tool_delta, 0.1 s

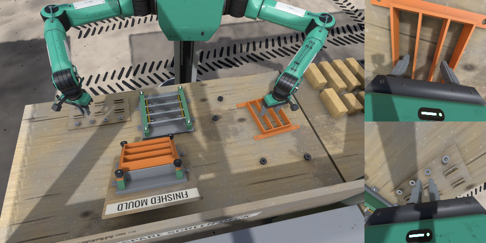R -427 837 582, 0 100 0, -96 0 28, 16. L 451 911 645, 0 100 0, -96 0 -30, 73. Base. Camera 953, 1 84 54, 100 -1 0

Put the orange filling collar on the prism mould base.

R500500501 L500500513500500501500 B500500500
